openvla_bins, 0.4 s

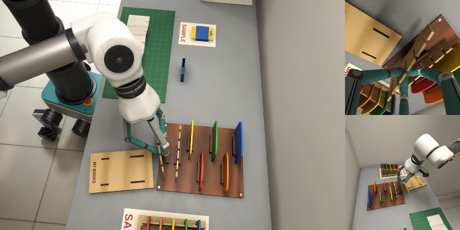R -32 86 644, 22 67 71, 97 -24 -8, 0, tips 0 -5 198, 3 5 199, -3 5 199. Base. Camera 698, 2 -44 -90

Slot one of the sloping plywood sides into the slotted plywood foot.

115 128 128 134 107 76 113 128 128 128 128 128 128 128 128 128 128 128 128
